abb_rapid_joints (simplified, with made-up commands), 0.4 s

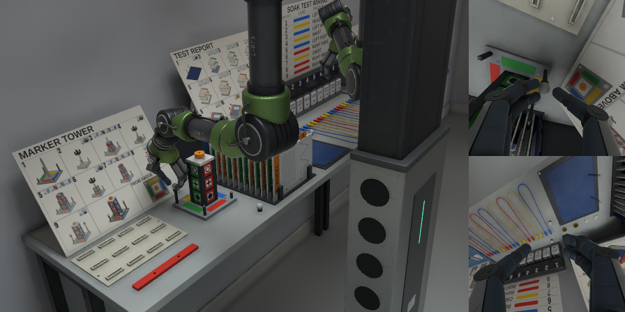R joints 43 -10 127 -30 -85 -113, 336 -512 262, 29 -11 -95, 34 94 0, 50, tips 0 -34 145, 12 33 147, -12 33 147. L joints -8 -7 93 -7 -45 -150, 492 142 74, 5 -22 -97, 97 25 0, 18, tips 0 17 144, 12 -19 146, -12 -17 146. Torso joints 845. Base. Camera -462 914 715, 61 -67 -43, -76 -65 -6
T_ROB_R: MoveAbsJ [43.1,-10.2,127.4,-30.1,-85.0,-112.9], v10, fine, tool0;
T_ROB_R: g_MoveTo 49.6;
T_ROB_R: Set_thumb [0.0,-33.7,145.4];
T_ROB_R: Set_index [11.5,32.8,146.8];
T_ROB_R: Set_middle [-11.5,33.2,146.5];
T_ROB_L: MoveAbsJ [-8.0,-6.6,92.9,-6.8,-45.1,-149.7], v10, fine, tool0;
T_ROB_L: g_MoveTo 18.4;
T_ROB_L: Set_thumb [0.0,17.3,144.3];
T_ROB_L: Set_index [11.5,-19.5,146.4];
T_ROB_L: Set_middle [-11.5,-16.8,146.0];
Set_torso [845.1];
Set_base [0.0,0.0,0.0];

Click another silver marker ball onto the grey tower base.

T_ROB_R: MoveAbsJ [43.1,-10.2,127.5,-30.0,-85.0,-113.0], v10, fine, tool0;
T_ROB_R: Set_index [11.5,32.9,146.7];
T_ROB_R: Set_middle [-11.5,32.4,146.5];
T_ROB_L: MoveAbsJ [-8.2,-6.8,94.2,-6.8,-46.2,-149.6], v20, fine, tool0;
T_ROB_L: g_MoveTo 23.3;
T_ROB_L: Set_thumb [0.0,20.1,144.7];
T_ROB_L: Set_index [11.5,-20.4,146.4];
T_ROB_L: Set_middle [-11.5,-19.2,146.3];
Set_base [0.1,0.0,0.0];
